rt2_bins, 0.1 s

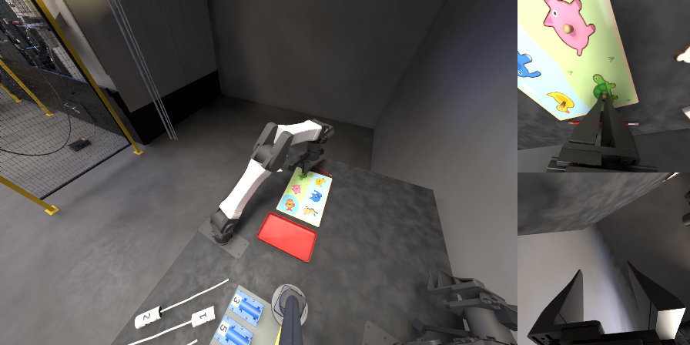R 267 -322 964, 98 14 -14, -10 96 28, 75. L 506 162 874, 14 -10 -98, 49 87 -2, 6. Camera -93 43 1495, 57 36 -73, 54 -84 0

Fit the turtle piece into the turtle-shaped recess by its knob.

0 128 128 128 128 128 128 0 128 128 128 128 128 128 165
